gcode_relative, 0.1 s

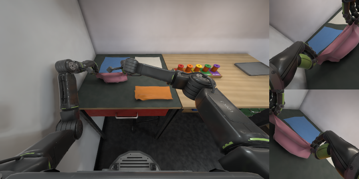R 628 71 905, 29 7 -95, 93 23 30, 1, tips 17 40 123, 22 56 126, 5 55 125, -13 50 122, -28 52 109. L 624 271 903, 28 -7 -96, -93 23 -29, 1, tips 16 -42 122, 21 -58 125, 4 -59 124, -12 -54 122, -27 -56 109. Base. Head 0 49. Camera 102 1 1324, 66 0 -75, 0 -100 0

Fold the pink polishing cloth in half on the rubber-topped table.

T1 G91 G1 X-9.2 Y-0.5 Z-2.2 A0.0 B0.0 C0.0 S0.0
T2 G91 G1 X-10.2 Y-0.2 Z-3.2 A0.0 B0.0 C0.0 S0.0
